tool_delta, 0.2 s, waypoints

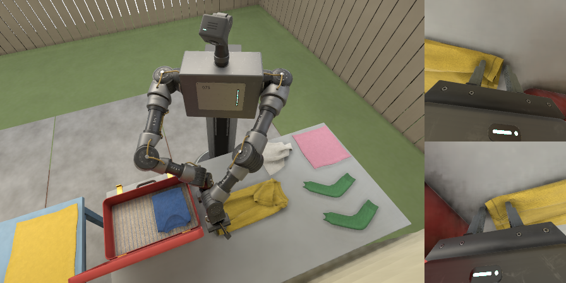R -41 1128 369, 15 95 -28, 94 -5 34, 44. L 5 1127 240, 9 99 -11, -94 5 -33, 41. Base. Camera 1146, -2 82 57, 100 3 0

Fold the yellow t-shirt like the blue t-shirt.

R500499503500500500500 L500500503500500500500 B500500500
